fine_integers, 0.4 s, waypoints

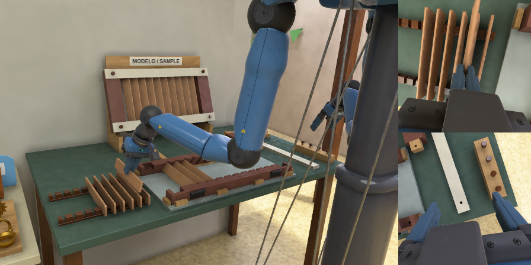R 420 -389 181, 52 0 -85, 0 -100 0, 94. L 431 482 88, 31 26 -91, 13 -96 -23, 6. Base. Camera -603 728 558, 86 -42 -30, -43 -90 5
41951,-38922,18120,-30243,-38,-8486,9400,43138,48227,8836,-28471,-1348,-4764,597,0,0,0

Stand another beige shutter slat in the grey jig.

41954,-38894,18124,-30235,-43,-8489,9400,45023,33637,8488,-26459,-713,-4232,0,8,9,0
